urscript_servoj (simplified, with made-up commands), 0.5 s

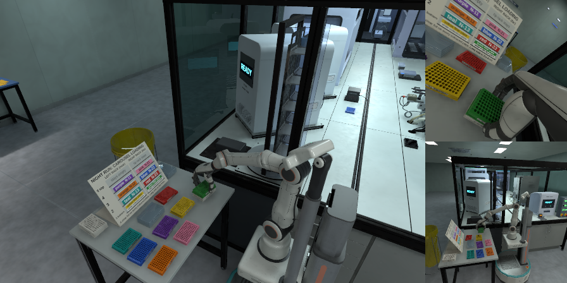R joints 16 -10 126 0 31 -20, 543 -104 55, 1 0 -100, 98 -18 1, 77, tips 21 16 177, 34 115 178, 9 115 178, -14 60 80, -31 60 72. Torso joints 365. Base. Camera -73 867 1094, 42 -74 -53, -87 -49 -1
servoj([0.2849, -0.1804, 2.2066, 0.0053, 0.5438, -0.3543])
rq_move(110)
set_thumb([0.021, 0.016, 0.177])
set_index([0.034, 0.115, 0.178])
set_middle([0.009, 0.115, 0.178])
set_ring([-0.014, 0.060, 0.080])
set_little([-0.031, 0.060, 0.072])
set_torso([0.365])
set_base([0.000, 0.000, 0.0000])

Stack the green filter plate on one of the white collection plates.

servoj([0.2853, -0.1795, 2.2058, 0.0063, 0.5458, -0.3558])
rq_move(85)
set_thumb([0.021, 0.010, 0.177])
set_index([0.034, 0.122, 0.178])
set_middle([0.009, 0.123, 0.178])
set_ring([-0.014, 0.057, 0.086])
set_little([-0.031, 0.059, 0.077])
set_base([0.000, 0.000, 0.0001])
